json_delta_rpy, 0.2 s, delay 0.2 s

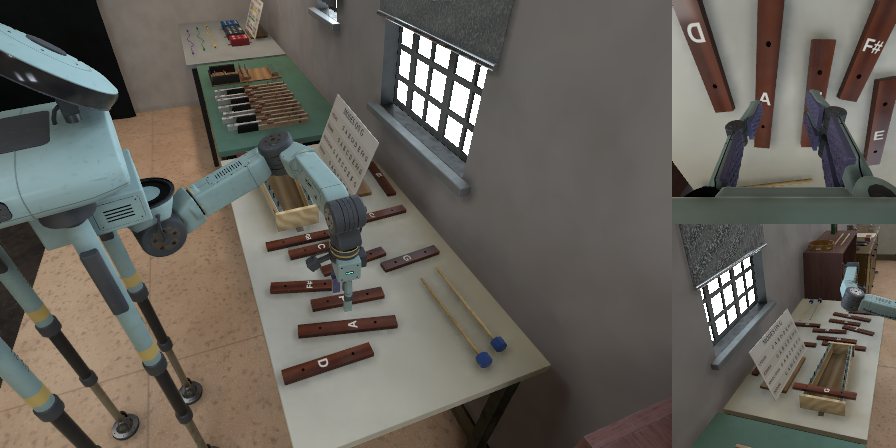R 562 -339 91, 0 1 -100, 27 96 1, 50. Base. Camera 243 -872 819, 38 68 -63, 87 -50 -1

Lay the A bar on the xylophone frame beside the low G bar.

{"arm": {"position": {"x": -1.6, "y": -5.2, "z": -9.4}, "rotation": {"roll": -0.2, "pitch": -0.2, "yaw": -1.0}}}
